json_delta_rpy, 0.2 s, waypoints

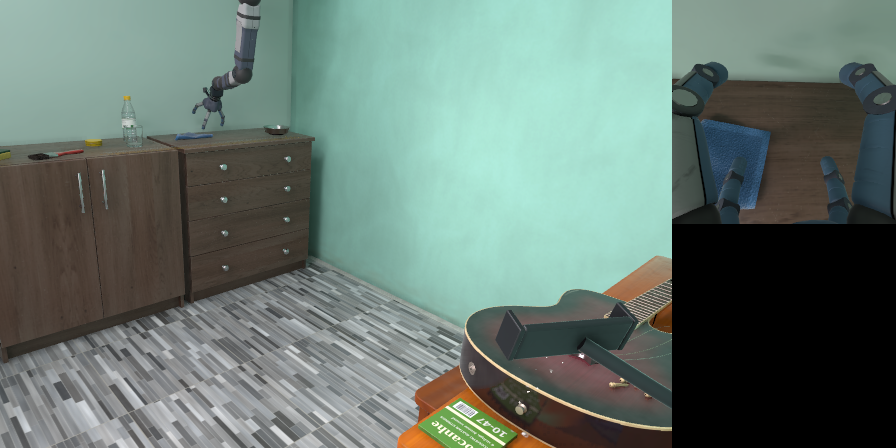R 491 47 910, 64 5 -77, -39 -84 -38, 141, tips 0 -79 146, 78 0 146, 0 78 147, -79 0 146. Base. Camera -2249 886 1282, 81 -50 -32, -51 -86 5

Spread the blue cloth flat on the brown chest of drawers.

{"arm": {"position": {"x": 8.1, "y": -7.5, "z": -33.7}, "rotation": {"roll": -0.5, "pitch": 0.1, "yaw": -1.0}, "thumb": {"thumb_x": 0.0, "thumb_y": -1.0, "thumb_z": -0.3}, "index": {"index_x": 0.9, "index_y": 0.1, "index_z": 0.5}, "middle": {"middle_x": -0.2, "middle_y": 0.1, "middle_z": -0.1}, "ring": {"ring_x": 0.0, "ring_y": 0.0, "ring_z": 0.5}}, "base": {"forward": 0.2, "left": -0.4, "turn_left": 0.0}}
